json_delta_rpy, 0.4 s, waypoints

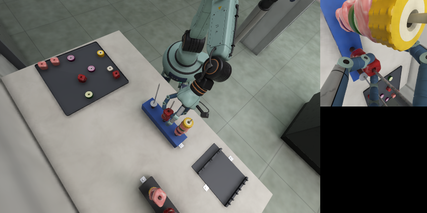R 510 13 171, 48 -29 -82, 26 -85 46, 56, tips 0 -6 145, 50 29 147, -38 23 147. Base. Camera 773 -45 743, -44 0 -90, -32 93 16

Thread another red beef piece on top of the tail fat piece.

{"arm": {"position": {"x": 0.2, "y": 0.0, "z": -0.3}, "grip": 0.49, "thumb": {"thumb_x": 0.0, "thumb_y": -6.0, "thumb_z": -1.0}, "index": {"index_x": 0.2, "index_y": 0.2, "index_z": 0.0}, "middle": {"middle_x": -11.4, "middle_y": 6.8, "middle_z": 0.0}}, "base": {"forward": 0.1, "left": 0.2, "turn_left": 0.0}}
